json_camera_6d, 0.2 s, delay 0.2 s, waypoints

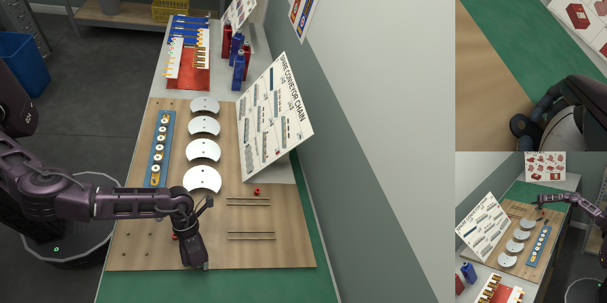R -77 295 647, -6 60 80, 40 75 -53, 11, tips 14 22 91, 15 54 92, 5 37 57, -8 34 51, -18 33 46. Base. Camera 1527, 11 -61 -78
{"arm": {"position": [-0.077, 0.295, 0.647], "rotation": [0.914, -0.291, 0.282, 0.401, 0.747, -0.531], "gripper": 0.011, "thumb": [0.014, 0.022, 0.091], "index": [0.015, 0.054, 0.092], "middle": [0.005, 0.037, 0.057], "ring": [-0.008, 0.034, 0.051], "little": [-0.018, 0.033, 0.046]}, "base": [0.000, 0.000, 0.000]}

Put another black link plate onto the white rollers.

{"arm": {"position": [-0.076, 0.289, 0.639], "rotation": [0.914, -0.291, 0.282, 0.401, 0.747, -0.531], "gripper": 0.000, "thumb": [0.014, 0.028, 0.088], "index": [0.015, 0.048, 0.089], "middle": [0.005, 0.037, 0.054], "ring": [-0.008, 0.034, 0.049], "little": [-0.018, 0.033, 0.044]}, "base": [0.000, 0.000, 0.000]}
